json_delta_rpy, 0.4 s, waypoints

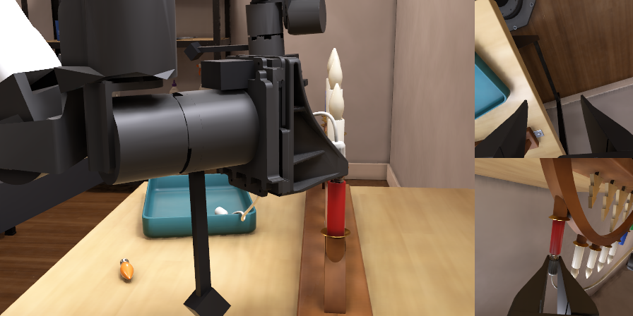R 602 -152 136, 65 76 -1, -76 65 -2, 13. L 392 299 87, 6 2 -100, 5 100 2, 75. Camera 675 -632 257, -30 93 -23, 95 30 -1

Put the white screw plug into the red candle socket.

{"right": {"rotation": {"roll": 0.1, "pitch": -1.6, "yaw": 0.7}, "grip": 0.12}, "left": {"position": {"x": 0.0, "y": -0.1, "z": -0.1}}}
